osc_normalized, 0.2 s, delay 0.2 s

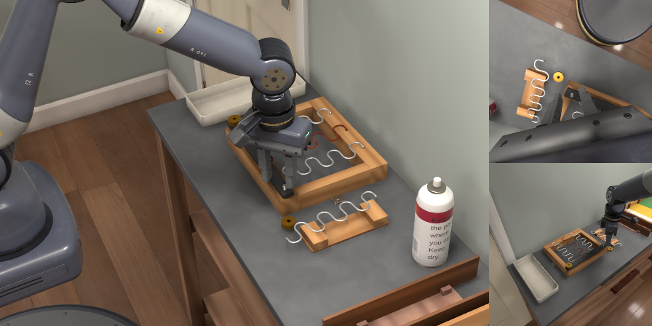R 507 -165 88, 1 0 -100, -61 79 -1, 34. Camera 44 -1121 985, 30 72 -63, 90 -44 -7

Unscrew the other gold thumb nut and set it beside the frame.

[0.017, 0.166, 0.000, 0.009, 0.001, -0.658, 0.38]
